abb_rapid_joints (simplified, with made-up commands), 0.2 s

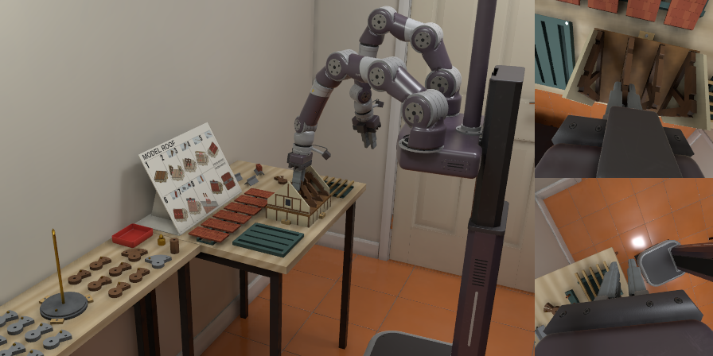R joints 6 26 34 113 -53 23 -28, 319 -284 189, -15 -29 -94, -96 28 7, 18. L joints -22 59 17 77 -17 26 33, 496 43 111, 7 11 -99, -7 -99 -11, 11. Torso joints 852. Base. Camera -182 1937 948, 36 -86 -37, -92 -39 0
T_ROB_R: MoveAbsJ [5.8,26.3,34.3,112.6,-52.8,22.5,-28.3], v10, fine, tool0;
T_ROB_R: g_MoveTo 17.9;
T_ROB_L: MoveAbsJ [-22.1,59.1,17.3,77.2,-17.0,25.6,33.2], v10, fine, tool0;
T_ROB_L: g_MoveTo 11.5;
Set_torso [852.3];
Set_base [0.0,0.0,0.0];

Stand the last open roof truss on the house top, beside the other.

T_ROB_L: MoveAbsJ [-20.4,58.9,17.3,78.4,-11.2,23.5,27.0], v40, fine, tool0;
T_ROB_L: g_MoveTo 0.5;
Set_base [0.1,0.0,0.0];
